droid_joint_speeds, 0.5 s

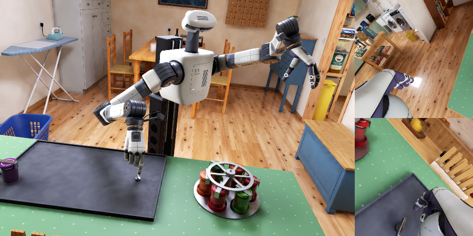R joints -41 39 61 129 47 -84 26, 286 -567 79, 0 0 -100, 79 -62 0, 37, tips 15 11 125, 15 82 125, 6 44 74, -10 40 66, -21 40 59. L joints 110 6 -71 65 68 -98 55, 629 -19 415, 0 0 -100, -100 0 0, 96, tips 15 12 123, 21 -106 124, 4 -106 125, -13 -107 122, -28 -104 102. Torso joints 616. Base. Camera 920 -1146 684, -57 71 -42, 75 65 9

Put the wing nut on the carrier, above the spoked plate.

[0.00, -0.17, -0.21, -0.07, -0.20, 0.24, -0.04, 0.62, 0.000, 0.000, 0.000, 0.000, 0.000, 0.000, 0.000, 0.000, 0.000, 0.000, 0.000, 0.000, 0.000, 0.000, 0.000, 0.00, 0.00, 0.00, 0.00, 0.00, 0.00, 0.00, 0.00, 0.000, 0.000, 0.000, 0.000, 0.000, 0.000, 0.000, 0.000, 0.000, 0.000, 0.000, 0.000, 0.000, 0.000, 0.000, 0.000, 0.000, 0.000, 0.000]
